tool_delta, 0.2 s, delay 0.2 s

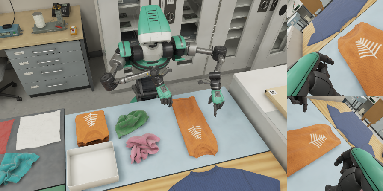R 138 1108 1027, 3 100 1, 56 -1 -83, 33, tips 15 14 124, 15 80 126, 6 44 74, -10 40 66, -21 39 60. L 444 1165 1020, -2 100 -3, -15 3 99, 66, tips 15 9 124, 15 -101 125, 6 -43 74, -10 -40 66, -21 -39 60. Base. Camera 2077, 0 71 70, 100 1 0

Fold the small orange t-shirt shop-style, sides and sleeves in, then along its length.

R513535520497509517502t501499500i500500500m500500500r500500500l501500499 L511496507500510498492t500494500i500506500m500500500r500499499l500499500 B500500500
